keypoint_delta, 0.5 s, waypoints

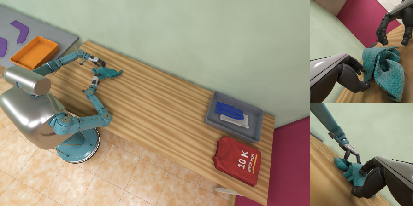R -432 1259 854, 14 71 69, 15 -70 70, 46, tips 15 16 124, 21 78 125, 4 78 125. L -427 1267 1009, 57 81 -13, -79 59 18, 31, tips 15 -24 125, 21 -70 125, 4 -70 125. Base. Camera 1296, 7 90 44, 100 -8 0

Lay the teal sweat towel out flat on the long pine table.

R503503522505497502506503496t500500500i500500500m500500501 L523502495494503500495505497t499501500i500500500m500501500 B500500500
